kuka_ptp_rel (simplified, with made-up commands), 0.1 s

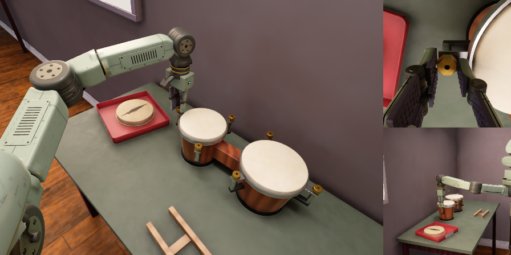R joints -17 100 85 72 82 98 157, 799 -210 176, 0 0 -100, -55 -84 0, 23. Torso joints 621. Base. Camera 122 -303 697, 74 4 -68, 12 -99 7

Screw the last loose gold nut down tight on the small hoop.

PTP_REL {A1 0.01, A2 0.01, A3 0.02, A4 -0.04, A5 -0.01, A6 0.04, A7 0.13}
GRIP(33.5)
